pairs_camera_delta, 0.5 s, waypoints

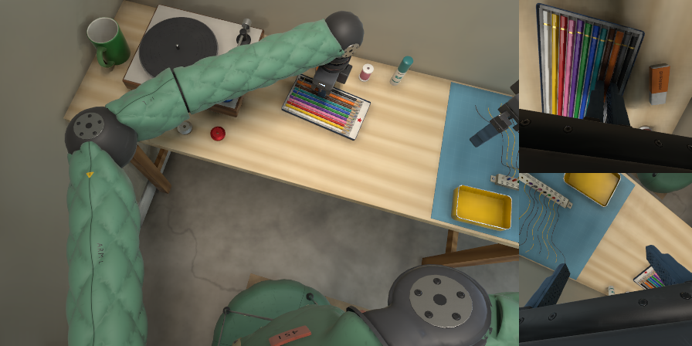R 448 -87 660, 0 31 95, -88 46 -15, 110. L 164 -213 919, 0 31 95, 43 -86 28, 7. Camera 833, 0 -31 -95

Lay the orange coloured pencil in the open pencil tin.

R: position x=+0 y=+0 z=+0 rotation rx=+0.1 ry=+0.0 rz=+0.0 | L: position x=+0 y=+0 z=+1 rotation rx=-0.1 ry=+0.0 rz=+0.0 grip=+15
